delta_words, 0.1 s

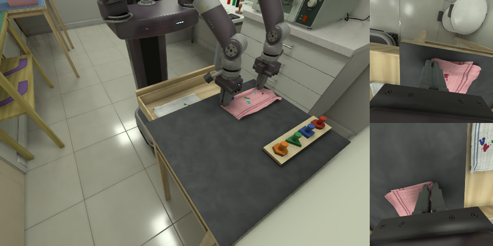R 171 462 536, 3 100 -5, -53 6 84, 9. L 350 462 651, 3 100 -5, 53 -5 -85, 4. Base. Camera 1256, 1 74 67, 100 -2 0

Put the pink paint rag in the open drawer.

R right 2 down 4 away 1 tipaway 0 close 9 L down 3 near 1 tipaway 0 close 4 B500500500
